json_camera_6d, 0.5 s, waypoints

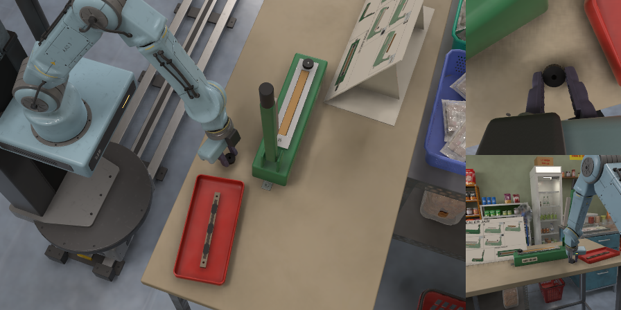R -2 -6 1478, 31 60 74, -57 74 -36, 27. Base. Camera 1329, -3 -46 -89
{"arm": {"position": [-0.002, -0.006, 1.478], "rotation": [0.762, 0.306, -0.570, -0.568, 0.738, -0.364], "gripper": 0.027}, "base": [0.000, 0.000, 0.000]}

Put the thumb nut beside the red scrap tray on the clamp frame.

{"arm": {"position": [0.014, -0.035, 1.431], "rotation": [0.757, 0.312, -0.573, -0.576, 0.733, -0.361], "gripper": 0.021}, "base": [0.000, 0.000, 0.000]}
